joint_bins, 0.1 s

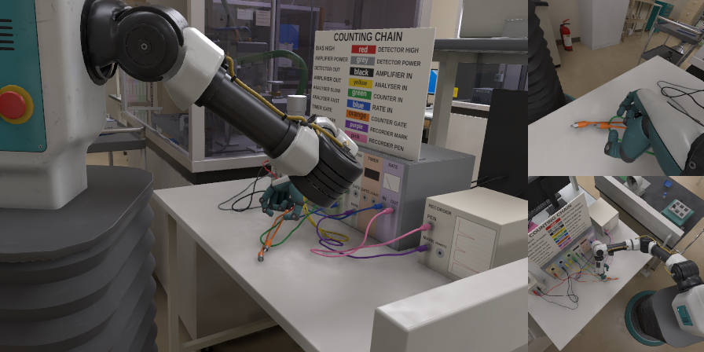R joints 8 53 89 95 -91 -47, 356 -389 874, -33 21 -92, 55 83 -1, 16, tips 17 26 107, 17 69 108, 6 44 74, -10 40 66, -21 39 60. Torso joints 380. Base. Camera -651 -347 1266, 96 -1 -27, 0 -100 3

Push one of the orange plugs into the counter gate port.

119 128 137 122 139 128 42 128 128 128 128 128 128 128 128 128 128 128 128 128 128 128 128 128 128 128
